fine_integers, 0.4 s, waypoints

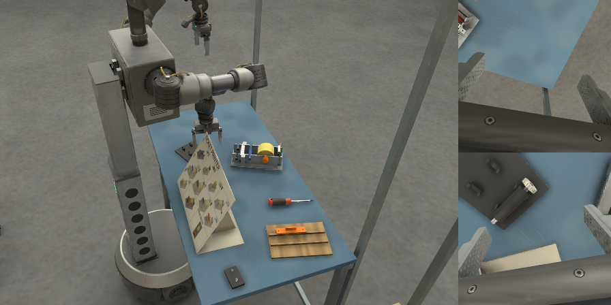R 281 -91 962, 2 -1 -100, 97 -23 2, 110. L 361 140 1333, 0 0 -100, 0 100 0, 110. Base. Camera -248 -1452 2124, 33 69 -64, 91 -42 0
28123,-9115,96188,24494,19291,132,10993,36096,13988,133259,21,-31415,5,11000,0,0,0

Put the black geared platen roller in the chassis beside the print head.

24500,-7419,94788,18742,25144,-44,10993,36150,14014,133246,22,-31419,12,11000,4,0,-1
